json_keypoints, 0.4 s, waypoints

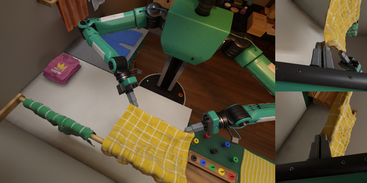R 618 -108 1072, 60 72 -35, -10 49 86, 2. L 616 149 1070, 59 -72 -35, -9 -49 86, 2. Base. Camera 871 -35 1664, -48 -14 -87, -42 90 9
{"right": {"points": [546.2, -195.3, 1113.7, 618.8, -113.7, 1062.7, 616.6, -103.0, 1081.5]}, "left": {"points": [545.1, 236.1, 1112.3, 615.4, 143.9, 1079.4, 617.3, 154.7, 1060.5]}, "base": [0.0, 0.0, 0.000]}

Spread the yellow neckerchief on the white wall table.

{"right": {"points": [511.5, -197.1, 1136.9, 578.4, -115.5, 1078.5, 579.3, -104.6, 1099.7]}, "left": {"points": [511.4, 234.1, 1136.0, 579.0, 141.9, 1097.6, 577.8, 152.7, 1076.7]}}
